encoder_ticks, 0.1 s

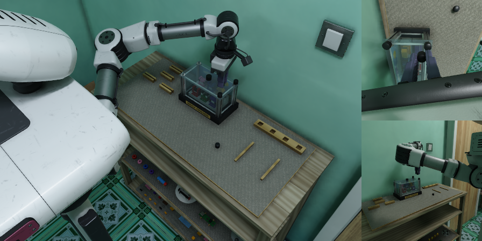R joints -49 105 80 97 -106 -98 24, 743 -14 202, -1 0 -100, -97 -26 1, 17. Torso joints 607. Base. Camera 65 -507 946, 45 48 -75, 70 -72 -4
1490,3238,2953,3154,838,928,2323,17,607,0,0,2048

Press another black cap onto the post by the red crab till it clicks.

1406,3227,2941,3160,846,913,2398,0,606,0,0,2048
